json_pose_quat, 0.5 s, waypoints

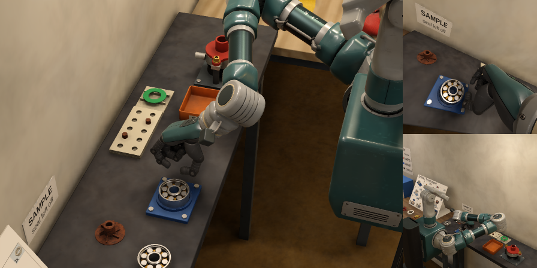R 424 50 48, 7 17 -98, 99 -13 5, 11, tips 18 29 106, 18 66 108, 6 43 74, -10 41 66, -21 39 59. Camera 81 957 1025, 22 -71 -67, -95 -31 1
{"arm": {"position": [0.424, 0.050, 0.048], "rotation": [0.039, -0.747, -0.658, -0.084], "gripper": 0.011, "thumb": [0.018, 0.029, 0.106], "index": [0.018, 0.066, 0.108], "middle": [0.006, 0.043, 0.074], "ring": [-0.010, 0.041, 0.066], "little": [-0.021, 0.039, 0.059]}}

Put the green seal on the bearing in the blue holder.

{"arm": {"position": [0.511, -0.134, 0.051], "rotation": [0.012, -0.747, -0.664, -0.020], "thumb": [0.018, 0.028, 0.106], "middle": [0.006, 0.044, 0.073], "little": [-0.021, 0.040, 0.059]}}
